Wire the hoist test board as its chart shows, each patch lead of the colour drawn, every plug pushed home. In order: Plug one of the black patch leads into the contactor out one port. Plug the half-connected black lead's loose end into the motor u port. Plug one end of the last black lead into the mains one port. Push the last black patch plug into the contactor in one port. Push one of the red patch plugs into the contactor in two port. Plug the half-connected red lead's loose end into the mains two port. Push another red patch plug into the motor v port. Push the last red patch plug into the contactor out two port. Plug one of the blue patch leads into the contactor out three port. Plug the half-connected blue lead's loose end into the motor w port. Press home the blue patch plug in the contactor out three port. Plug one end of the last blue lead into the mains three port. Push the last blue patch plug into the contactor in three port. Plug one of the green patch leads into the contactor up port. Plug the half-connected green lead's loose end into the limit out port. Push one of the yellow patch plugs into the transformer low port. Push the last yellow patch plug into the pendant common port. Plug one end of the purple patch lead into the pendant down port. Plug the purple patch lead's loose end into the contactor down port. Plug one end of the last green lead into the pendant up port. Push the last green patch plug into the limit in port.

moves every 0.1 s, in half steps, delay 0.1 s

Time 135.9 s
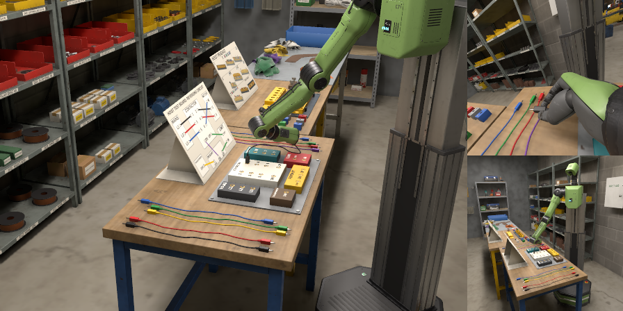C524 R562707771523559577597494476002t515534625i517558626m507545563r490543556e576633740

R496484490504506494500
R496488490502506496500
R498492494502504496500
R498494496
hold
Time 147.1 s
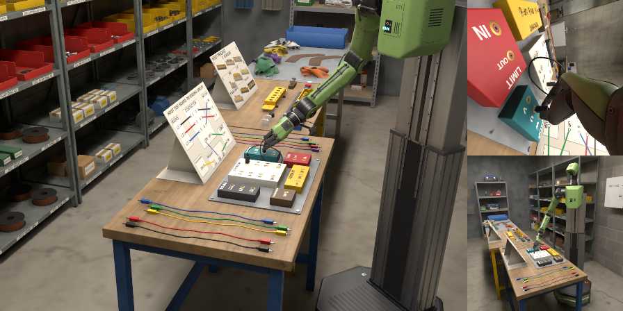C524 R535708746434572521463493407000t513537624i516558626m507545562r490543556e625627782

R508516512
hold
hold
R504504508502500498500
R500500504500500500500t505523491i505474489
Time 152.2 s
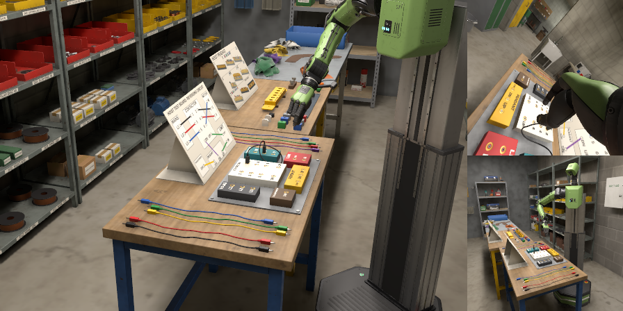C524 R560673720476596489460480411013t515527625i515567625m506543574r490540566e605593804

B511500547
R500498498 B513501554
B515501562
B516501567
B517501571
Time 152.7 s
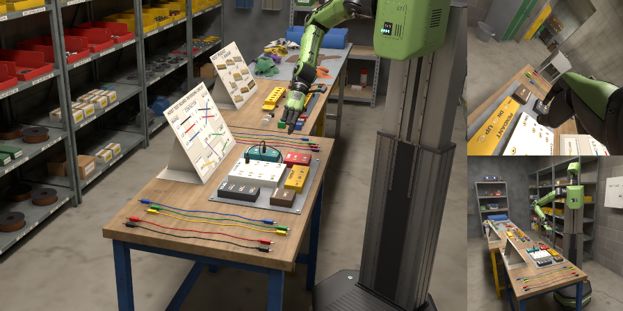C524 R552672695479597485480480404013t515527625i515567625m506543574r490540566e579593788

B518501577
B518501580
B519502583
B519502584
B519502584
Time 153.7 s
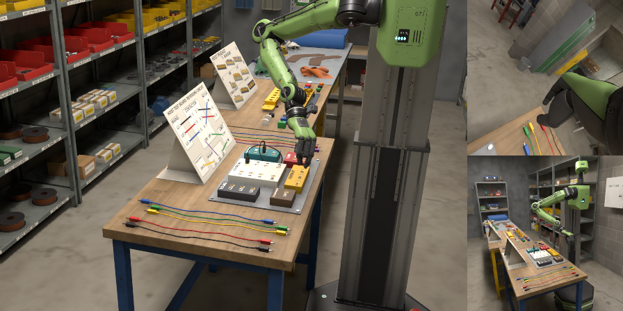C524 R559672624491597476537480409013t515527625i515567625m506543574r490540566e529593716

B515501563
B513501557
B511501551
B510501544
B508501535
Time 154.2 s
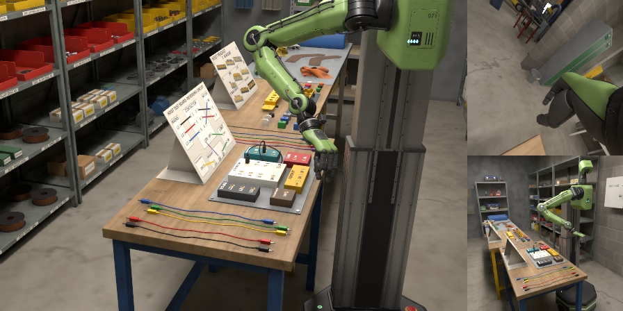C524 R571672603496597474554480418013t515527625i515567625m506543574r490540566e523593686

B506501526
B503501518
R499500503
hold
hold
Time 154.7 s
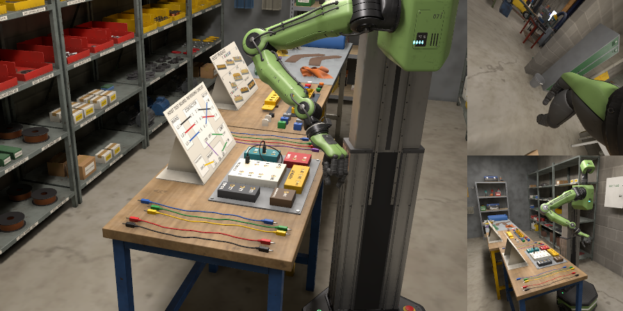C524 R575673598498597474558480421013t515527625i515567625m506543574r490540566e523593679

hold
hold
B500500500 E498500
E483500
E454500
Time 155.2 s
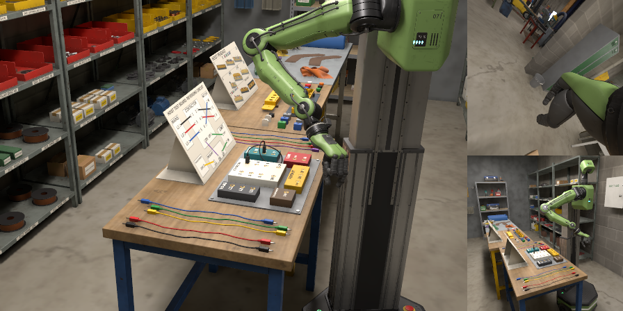C524 R575673598498597474558480421013t515527625i515567625m506543574r490540566e523593679

E421500
E396500
E390500
E404500
E436500
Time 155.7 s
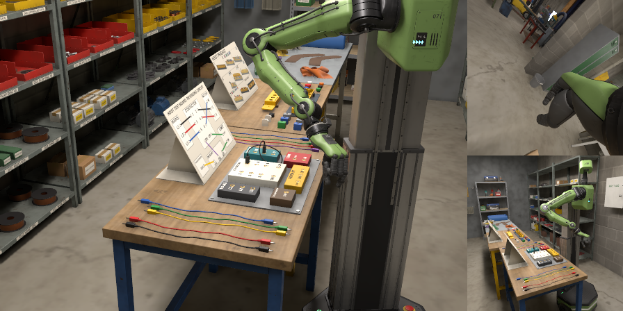C524 R575673598498597474558480421013t515527625i515567625m506543574r490540566e523593679

hold
hold
hold
hold
hold
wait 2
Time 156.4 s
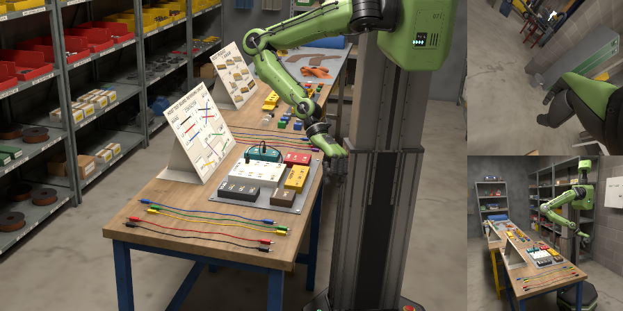C524 R575673598498597474558480421013t515527625i515567625m506543574r490540566e523593679

R500504500
R500514500e500514500
R500526500e500526500
R500538500e502538501
R501546498e504546505
R503556499e508554510
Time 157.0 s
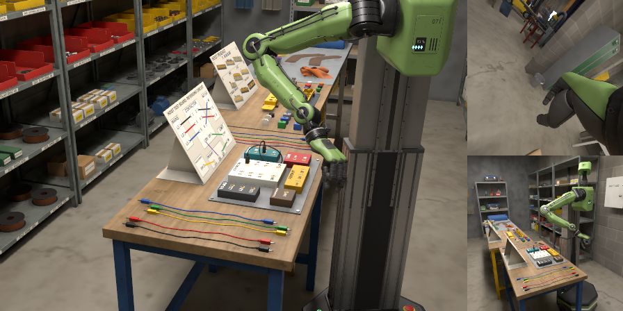C524 R574679598498596474558480421013t515527625i515567625m506543574r490540566e523600679

R503556499e509554512
R503550499e502548504
R502550497e500546500
R502550497e500546500
R504548498e500546500
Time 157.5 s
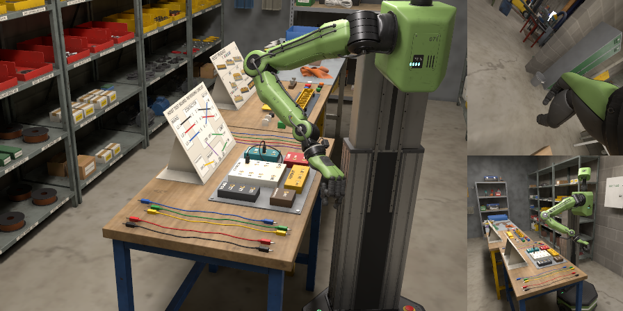C524 R574692598498596473558479421013t515527625i515567625m506543574r490540566e524614680

R504550498e502546501
R504550498e502546501
R504548498e500544500
R504548498e500546500
R502550497e502546501
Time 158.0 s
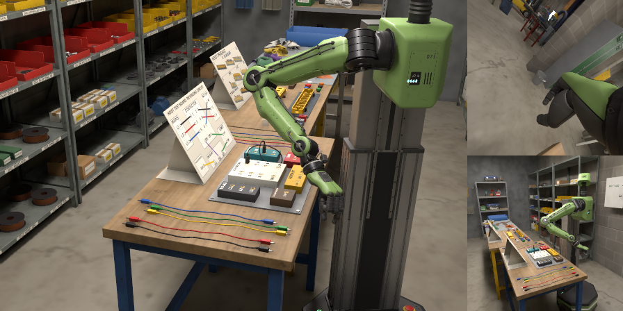C524 R575705598498596473558479421013t515527625i515567625m506543574r490540566e524626680

R502550497e500546500
R504548498e500546500
R504548498e500546500
R503548499e498544499
R501542498e493540491
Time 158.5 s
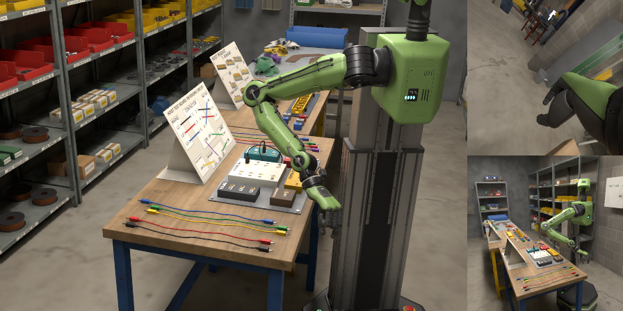C524 R575717598498596473558479421013t515527625i515567625m506543574r490540566e524639680

R501532498e491530488
R501518498e495518492
hold
hold
R500500500502502497500
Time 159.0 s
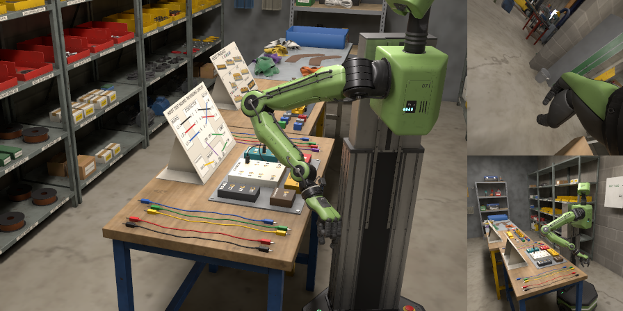C524 R575723598498597474558480421013t515527625i515567625m506543574r490540566e523643679

R499500497502502492500
R499498495504504489500
R498498492504504486500
R495496485506506483500
R493494480505506480500
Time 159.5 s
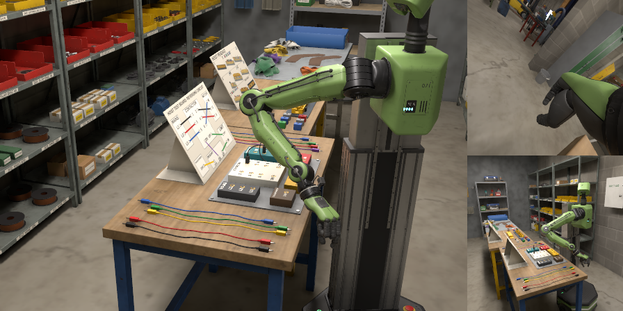C524 R575722596506597477554477419013t515527625i515567625m506543574r490540566e520640675

R490490473506506478500
R487488471507506476500
R483484466509506477500
R479482462510506476500
R474482461510506476500
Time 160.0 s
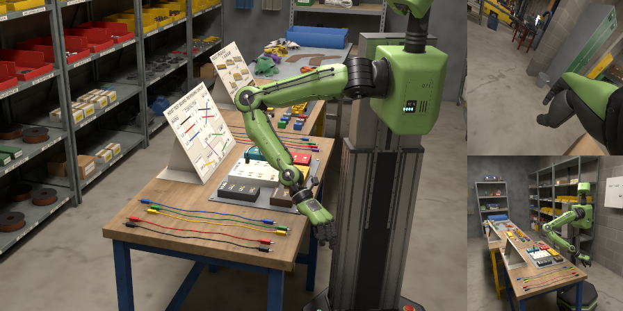C524 R572719589525595483544473415013t515527625i515567625m506543574r490540566e516634663

R469484463510508476500
R461486465512510477500
R451488468512510477500
R442488472514510476500
R434490477514512476500
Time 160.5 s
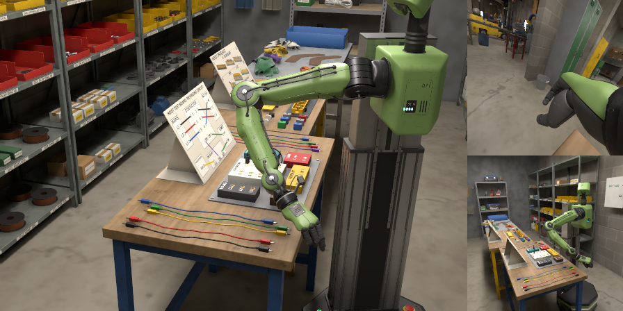C524 R562715580544589490531474409013t515527625i515567625m506543574r490540566e513629655

R427490482514514476500
R422488486514514476500
R417484494514514476500
R415484502516514477500
R412482510516516477500
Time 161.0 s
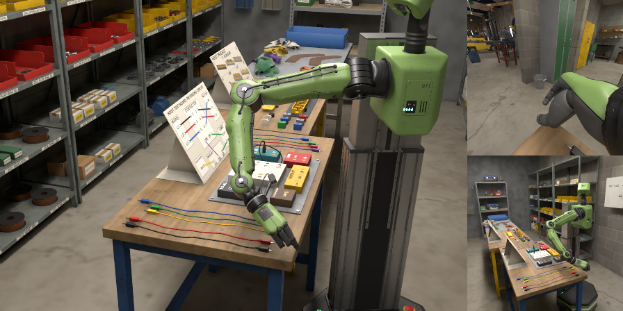C524 R542711577562578495515482403013t515527625i515567625m506543574r490540566e513627652

R411480516514516476500
R414478523513516478500
R421478527515516479500
R430482528514516480500
R440486529513518482500
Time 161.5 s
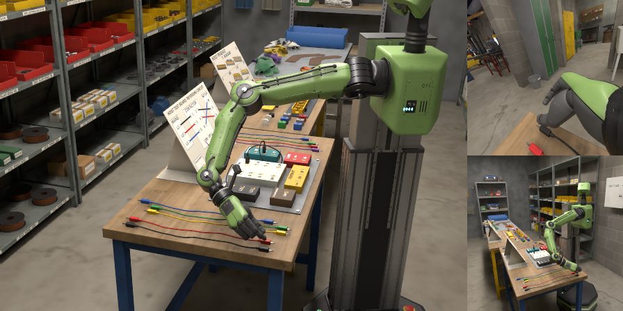C524 R521704582576565494498494400013t515527625i515567625m506543574r490540566e513629653

R453498528511518486500
R466508526509518489500
R480518518506514494500
R494524510503512499500
R502524504502510501500
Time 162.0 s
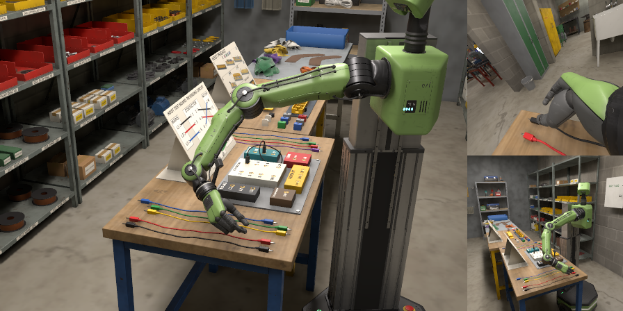C524 R511706588580558487482503402013t515527625i515567625m506543574r490540566e514633656

R504520500501506503500
R503512499
hold
R502502501500500500500
hold
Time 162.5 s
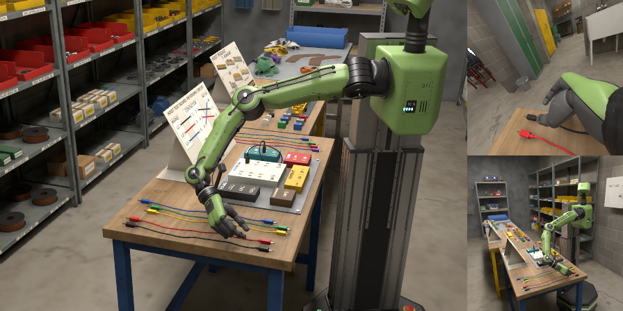C524 R511709588579559484478503402013t515527625i515567625m506543574r490540566e515634658

hold
R504500498
R507504497498502499500
R511506497499502497500
R513508498499502497500
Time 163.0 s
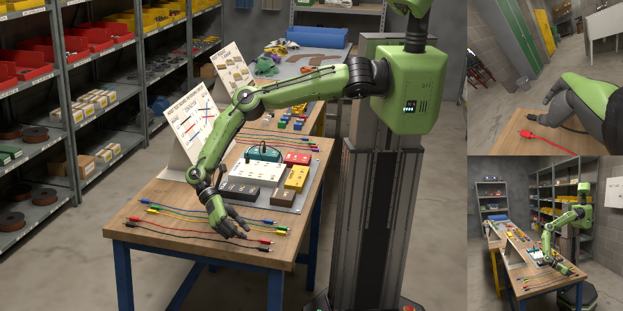C524 R512710588579558483477503403013t515527625i515567625m506543574r490540566e515635658

R514508499499502497500
R514510499498502496500
R517510499498502496500
R518510497
R518512497498502499500
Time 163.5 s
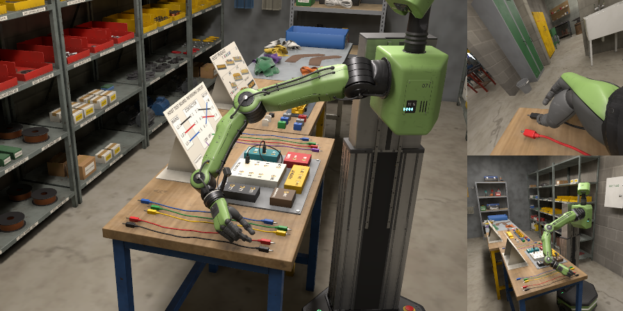C524 R517712588581556481476502403013t515527625i515567625m506543574r490540566e516637660

R518512497498504499500
R518512497499504497500
R516510496498502499500
R515508495498502499500
R512508496499502502500
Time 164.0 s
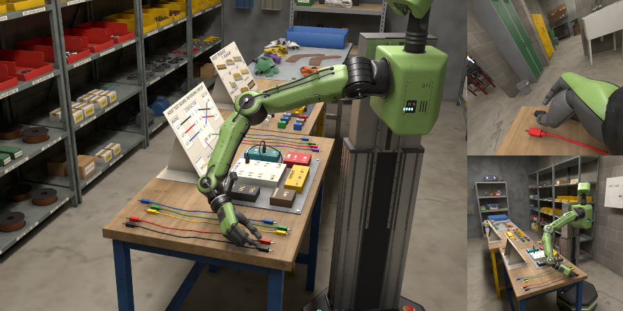C524 R521715587581555478473501404013t515527625i515567625m506543574r490540566e517640662

R510508495
R509506493501500503500
R508506495500500504500
R508506495
R507506497500502504500
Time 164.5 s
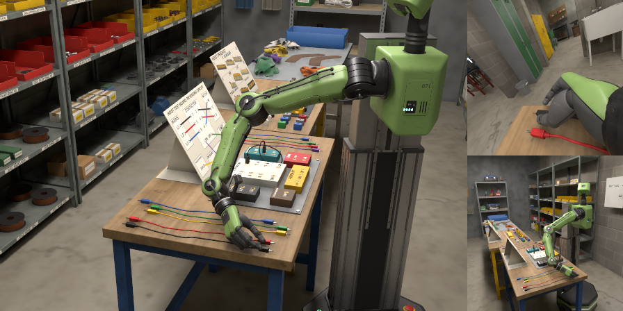C524 R523717585579557477473500404013t515527625i515567625m506543574r490540566e518641663

R504506498501502505500
R502506501
R502504501502500504500
R502504501501500505500
R502504501
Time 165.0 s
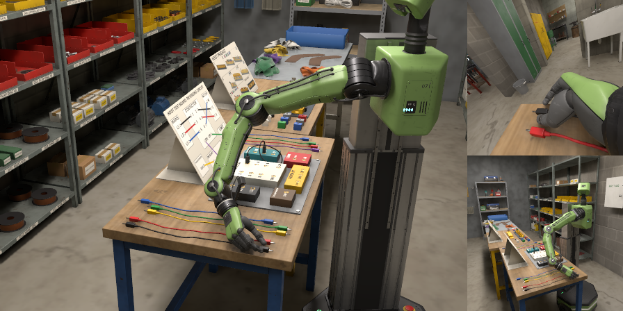C524 R524719585577560478472500404013t515527625i515567625m506543574r490540566e517640663

R502504501501502503500
R501504503501502503500
R501504503502500504500
R501504503501500503500
R500502500501500503500
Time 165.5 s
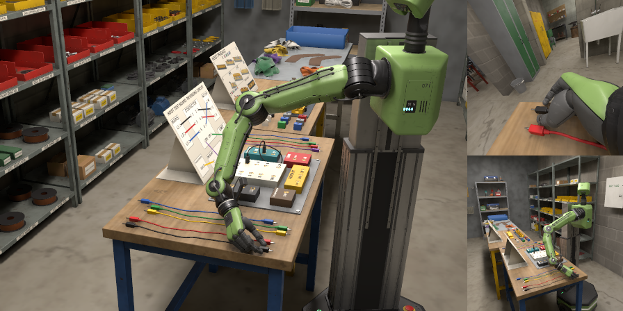C524 R524720585575562478472500404013t515527625i515567625m506543574r490540566e517640663

R500502500
hold
R500502500
Rt499506500i500495500
hold
Ri500495500
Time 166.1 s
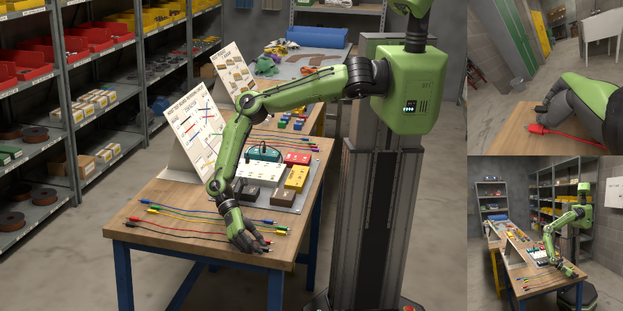C524 R524720585575563478471500404008t516531625i516564626m506543574r490540566e517640663

Rt498506500i500494500
Rt498506500i500494500
Rt498506499i500494499
Rt498504499i500497499
Rt499511496i501489496m500500499r500500499
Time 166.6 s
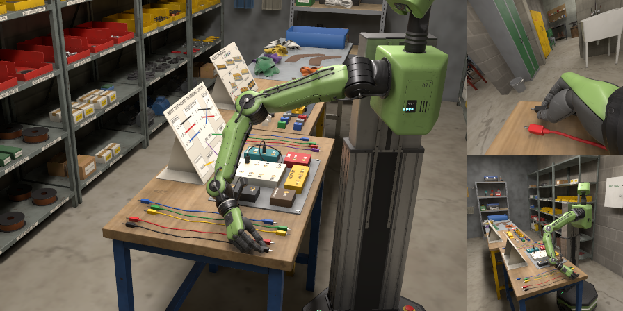C524 R524720585575563478471500404002t516535625i516560626m506544574r490540566e517640663

Rt500519493i503482493m500500497r500500497
Rt501525490i504476490
Rt501523490m500500497r500500497
R500500500m500500497r500500497
R500498500499500497500m500500497
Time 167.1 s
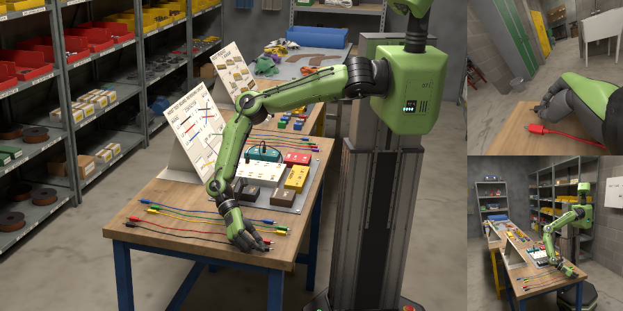C524 R524720585575563478471500404000t516537624i521559626m506544570r490540562e517640663

R497496501499500495500m500500497r500500497
R497494501499500495500t501516494i497483493m501500497r500500497
R498492499499500495500t502509497i496489496m501500497
R500490500497498493500m500500497r500501497
R500490500498498492500m500500497
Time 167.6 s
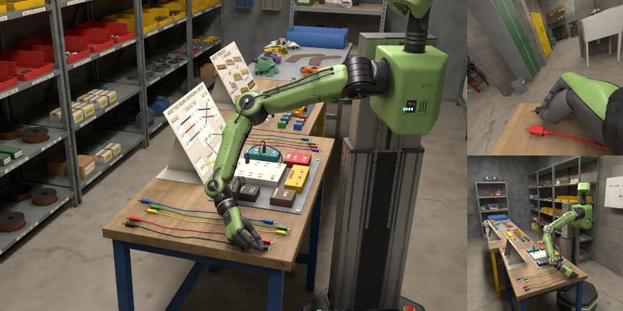C524 R524718586578559477472500404000t514536624i516559626m507544565r490541558e518640663

R501488498498498492500t502511497m500501498
R501488498498498492500m500501498r500501499
R504486500498498492500
R506486501498498492500
R505486499498498492500
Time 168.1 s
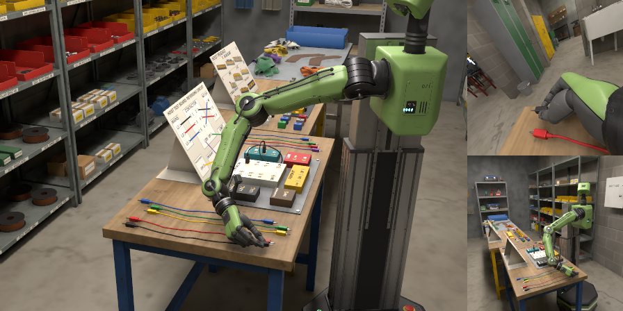C524 R524715585582552478474500404001t514536624i516559626m507545563r490542556e518641662

R505486499500498493500
R505484499500498493500
R505482499498496492500
R504482498498496492500
R504484498500496493500
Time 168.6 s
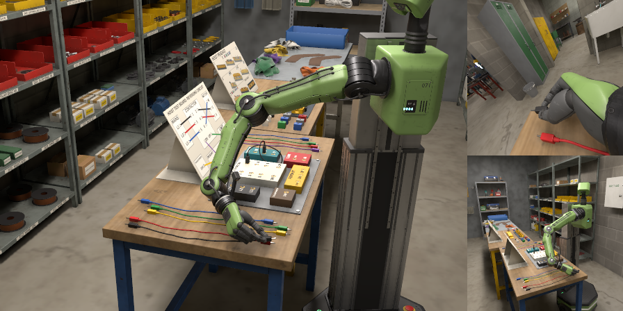C524 R526711585586546479476501403001t514536624i516559626m507545563r490542556e518641662

R505482496500494493500
R505480496498494492500
R505482496498494492500
R505484499499496495500
R505488499500496496500
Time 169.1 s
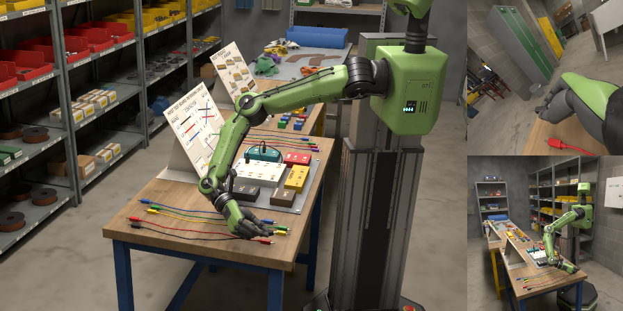C524 R527706584590540483481502402001t514536624i516559626m507545563r490542556e517640660

R504490500
R503494499499498497500
hold
hold
hold
B500500495
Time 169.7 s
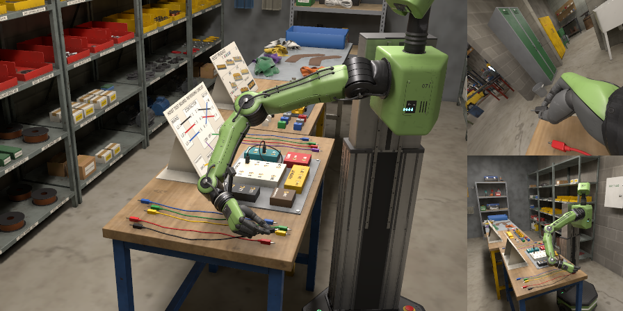C524 R527704584591539484482502402001t514536624i516559626m507545563r490542556e517639660

B500500484
B500500473
R498500503 B500500472
B500500483
R503500499
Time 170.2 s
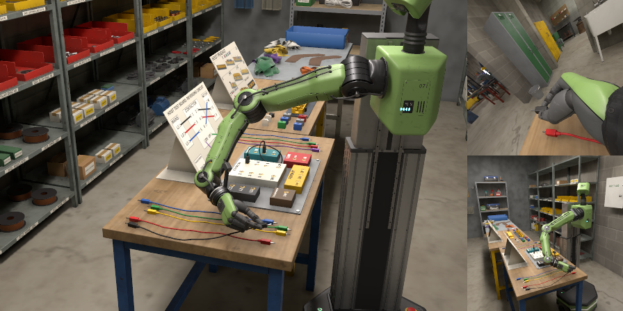C524 R521704593590539478475502403001t514536624i516559626m507545563r490542556e516639668

hold
hold
hold
hold
R500498500
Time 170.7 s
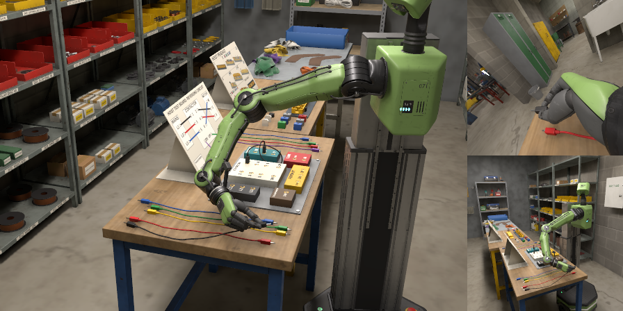C524 R522704592590539478475502403001t514536624i516559626m507545563r490542556e516639668

R501490498e500490500
R500476500e500476500
R502462501e500462500
R502452501e498456499
R502442501e497450496
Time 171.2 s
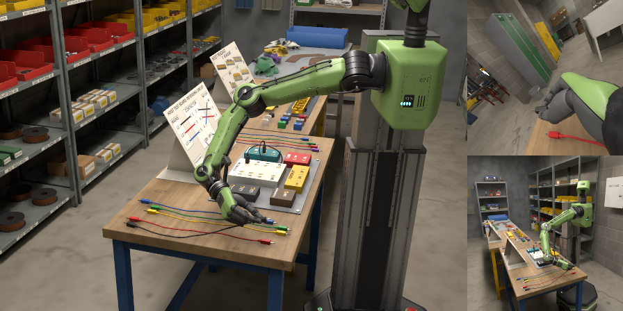C524 R522697592590539478475502403001t514536624i516559626m507545563r490542556e516632668

R502440501e497450496
R502448501e499452497
R504450502e500454500
R503452504e500454500
R501450503e500454500
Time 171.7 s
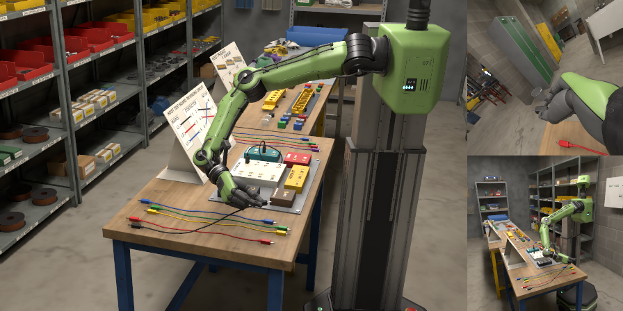C524 R522684592590538479477502403001t514536624i516559626m507545563r490542556e516619668

R502448501e500454500
R502448501e498454499
R504452502e500454500
R504450502e500454500
R504450502e500454500
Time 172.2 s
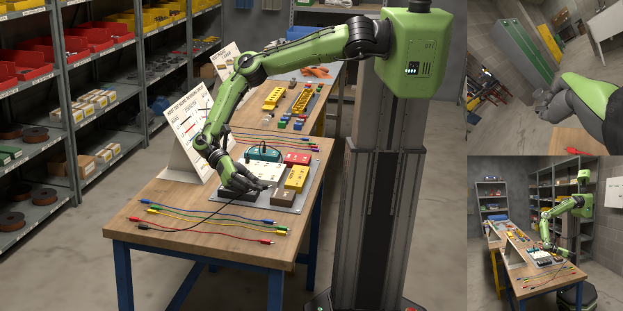C524 R522671592590538479476502403001t514536624i516559626m507545563r490542556e516607668

R502454501e500456500
R501466503e503462504
R501480503e503478504
hold
hold
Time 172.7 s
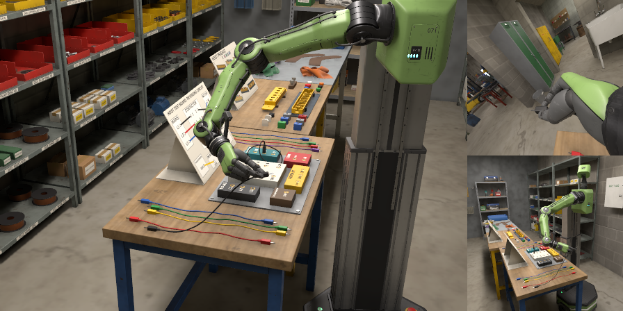C524 R522664592589539478475502403001t514536624i516559626m507545563r490542556e516599668

hold
hold
hold
hold
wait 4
R503502508495496504500
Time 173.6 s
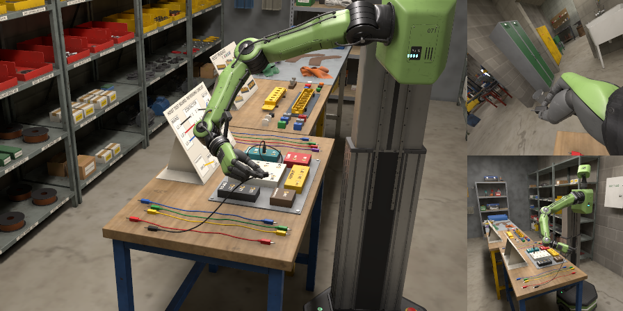C524 R522664592590539478475502403001t514536624i516559626m507545563r490542556e516599668

R505506521491492509500
R506510532486488513500
R508510538483484516500
R505512543481482520500
R505512547480482521500
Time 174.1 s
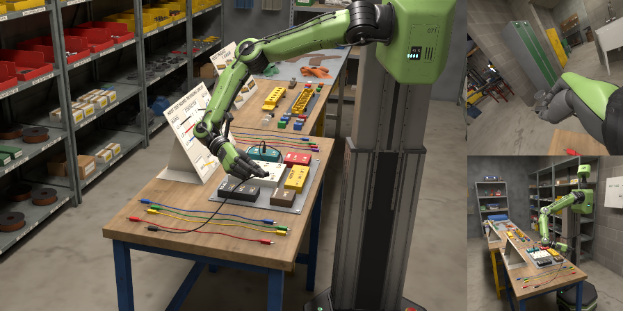C524 R523667599587546482485489402001t514536624i516559626m507545563r490542556e517600670

R504512549477482522500
R504512549476480521500
R503512551477482522500
R500512552477482522500
R498510553477484522500
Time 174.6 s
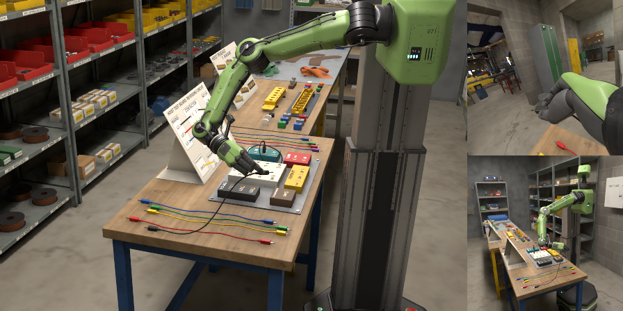C524 R523671612579560484505468405001t514536624i516559626m507545563r490542556e518599674

R496510552477484522500
R496510552477484524500
R493510553478484525500
R491510554478486525500
R488508554478486525500
